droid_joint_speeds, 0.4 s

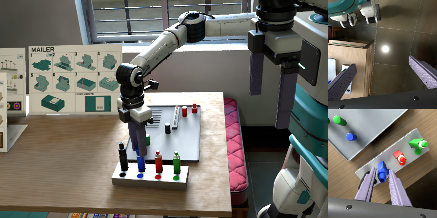R joints 91 17 -102 63 -83 80 -162, 574 -120 896, -1 0 -100, -45 89 0, 30. L joints 153 48 -113 115 -43 99 -118, 310 207 1200, 0 0 -100, 0 100 0, 128. Torso joints 383. Base. Camera 599 831 1591, -10 -86 -51, -99 16 -7

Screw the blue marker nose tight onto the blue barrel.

[0.00, -0.01, -0.01, -0.01, 0.00, 0.00, 0.26, 1.00, 0.00, 0.00, 0.00, 0.00, 0.00, 0.00, 0.00, 0.00, 0.000, 0.000, 0.000, 0.000]
